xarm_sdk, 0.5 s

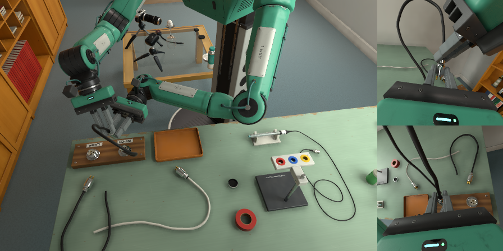R 670 165 179, 11 55 -83, 86 -47 -21, 15. L 653 157 149, 90 43 -9, 44 -90 3, 23. Camera 796 665 731, -43 -49 -76, -74 67 0
right.set_servo_cartesian([669.5, 165.4, 179.3, -166.0, -31.5, 53.6])
right.set_gripper_position(113)
left.set_servo_cartesian([652.9, 156.6, 149.4, 160.1, -84.7, 45.7])
left.set_gripper_position(174)

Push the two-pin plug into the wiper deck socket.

right.set_servo_cartesian([669.0, 165.1, 178.9, -166.0, -31.5, 53.6])
right.set_gripper_position(0)
left.set_servo_cartesian([653.7, 157.4, 149.3, 159.5, -84.6, 46.4])
left.set_gripper_position(346)
